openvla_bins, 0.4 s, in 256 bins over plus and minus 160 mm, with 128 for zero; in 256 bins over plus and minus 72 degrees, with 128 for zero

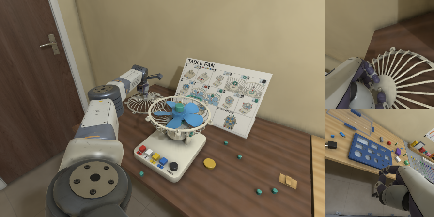R 431 385 -173, 0 84 54, 85 -28 44, 0, tips 33 78 94, 29 110 121, 5 41 64, -10 38 59, -22 37 54. L -102 -67 981, 0 84 54, 3 54 -84, 10, tips 17 -29 106, 18 -65 108, 6 -44 74, -10 -40 66, -21 -39 60. Base. Head 59 33. Camera 512, 0 -84 -54

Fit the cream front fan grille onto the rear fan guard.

128 128 128 128 128 128 0 128 128 128 128 128 128 128 128 128 128 128 128 128 128 128 128 128 128 128 128 128 7 129 123 128 128 132 128 128 128 128 128 128 128 128 128 128 128 128 128 128 128
